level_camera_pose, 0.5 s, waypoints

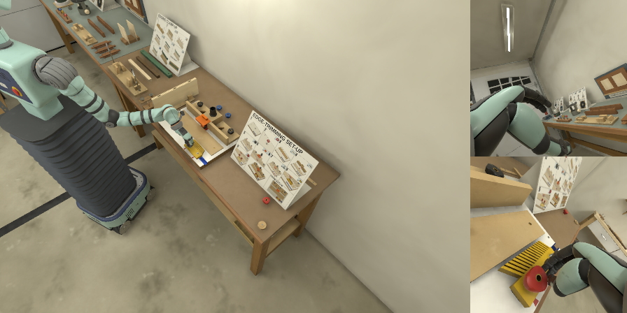R -257 1116 937, 0 100 -1, 74 0 -67, 0, tips 3 45 97, 19 53 105, 6 50 105. L -1364 928 1525, 23 61 76, 27 71 -65, 60, tips 12 -3 104, 18 -76 105, 4 -76 105. Base. Camera 1182, 0 80 61, 100 0 0
R436779484500600499574500433000t500500500i500500500m500500500 L159732631523561576527571435060t500500500i500500500m500500500 B500500500

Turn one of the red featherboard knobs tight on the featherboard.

R435779486500600500574500433078t517436502i500521500m500524500 L159733632523561576527571435061m500499500 B500500501
